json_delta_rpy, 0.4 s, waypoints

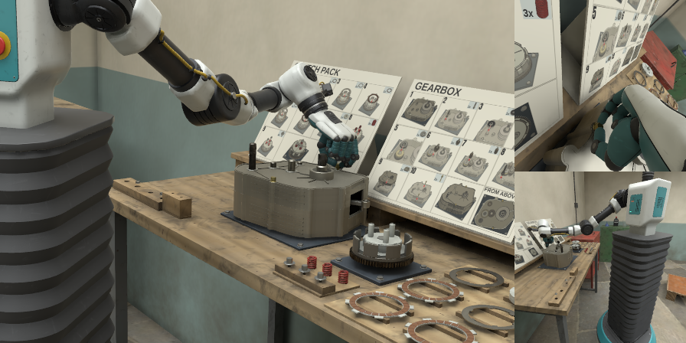R 498 -540 122, -1 -1 -100, -37 -93 1, 0, tips 16 35 107, 19 55 109, 7 45 62, -10 43 56, -22 42 51. Base. Camera -1283 -744 534, 95 21 -23, 22 -97 3

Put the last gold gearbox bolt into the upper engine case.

{"arm": {"position": {"x": 2.0, "y": 0.7, "z": -0.5}, "rotation": {"roll": 0.3, "pitch": -0.3, "yaw": 4.9}, "thumb": {"thumb_x": 0.1, "thumb_y": 0.0, "thumb_z": -0.5}, "index": {"index_x": 0.2, "index_y": 0.0, "index_z": -0.4}, "middle": {"middle_x": 0.0, "middle_y": 0.0, "middle_z": -0.1}, "ring": {"ring_x": -0.1, "ring_y": 0.2, "ring_z": -0.2}, "little": {"little_x": 0.4, "little_y": 0.0, "little_z": 0.1}}, "base": {"forward": 0.1, "left": 0.0, "turn_left": 0.0}}
